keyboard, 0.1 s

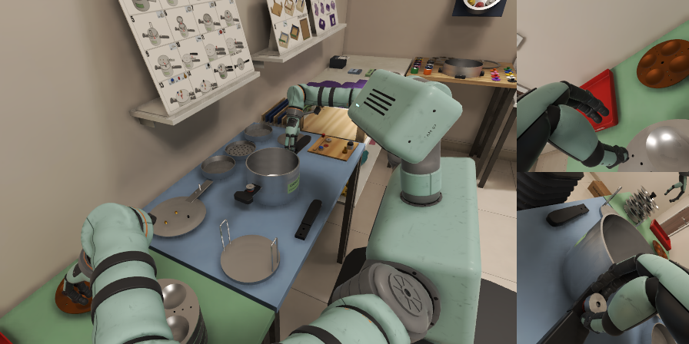R 100 572 999, 0 100 -1, -43 -1 -90, 28, tips 13 18 105, 21 58 106, 5 59 106. L -309 469 317, 0 100 0, 100 0 -7, 44, tips 12 -11 105, 17 -67 105, 3 -68 105. Base. Camera 685, -3 56 83, 100 5 0

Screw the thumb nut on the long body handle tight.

R> r1 q6 z3 thumb 0 -3 0 index 0 3 -1 middle 1 3 -1 L> x1
